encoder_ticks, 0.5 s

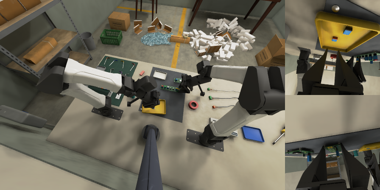R joints 16 11 122 35 47 -74, 348 -128 835, -5 70 -71, -100 -7 0, 39. L joints 66 -22 146 14 81 -10, 159 30 870, 12 -66 -74, 98 17 0, 24. Camera -97 18 1448, 47 14 -87, 28 -96 0
2230,2176,3435,2451,2577,1210,39,2797,1801,3713,2205,2964,1929,24

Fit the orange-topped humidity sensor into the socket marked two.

2230,2176,3435,2451,2577,1210,29,2780,1796,3847,2010,2942,1934,24
